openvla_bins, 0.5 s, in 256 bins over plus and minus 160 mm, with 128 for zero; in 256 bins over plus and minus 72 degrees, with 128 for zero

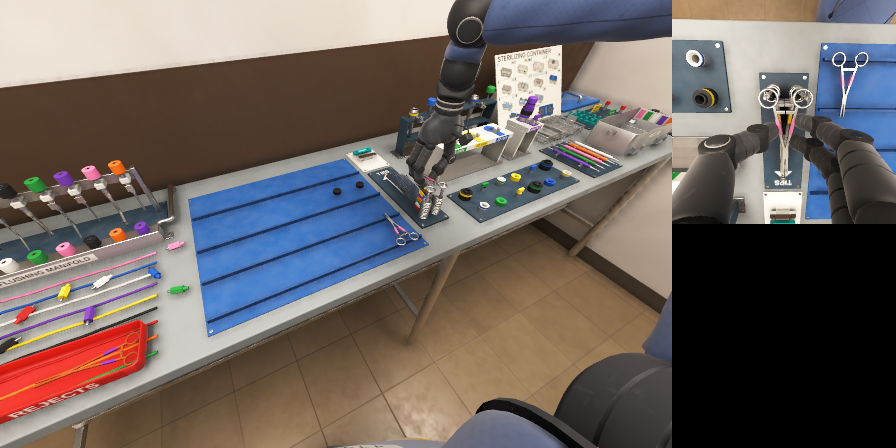R 253 -132 741, -2 72 69, -92 26 -29, 15, tips 0 -17 176, 15 22 178, -15 17 177. Base. Head -14 44. Camera 537, 0 -71 -70

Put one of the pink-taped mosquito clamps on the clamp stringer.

128 145 145 128 128 128 1 128 128 128 128 128 128 128 128 128 128 128 128 128 128
